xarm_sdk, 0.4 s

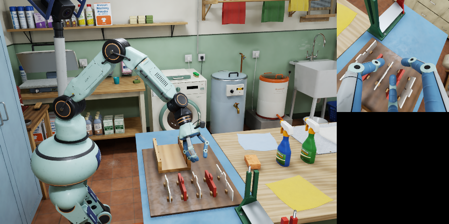R 504 -392 193, 17 -59 -79, -98 -8 -16, 43, tips 0 -30 147, 26 15 146, -26 15 146. Base. Camera 151 -1334 787, 22 91 -36, 97 -25 -3
arm.set_servo_cartesian([504.1, -392.3, 193.4, -168.7, -36.7, -92.4])
arm.set_gripper_position(260)
arm.move_thumb(0.0, -29.7, 146.6)
arm.move_index(25.9, 14.8, 146.3)
arm.move_middle(-25.6, 14.8, 146.4)
base.move(0.0, 0.0, 0.0)

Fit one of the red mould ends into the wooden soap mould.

arm.set_servo_cartesian([562.3, -372.3, 132.4, -179.5, -39.7, -94.8])
arm.move_thumb(0.0, -29.5, 146.1)
arm.move_index(26.1, 14.9, 146.4)
arm.move_middle(-25.9, 14.9, 146.4)
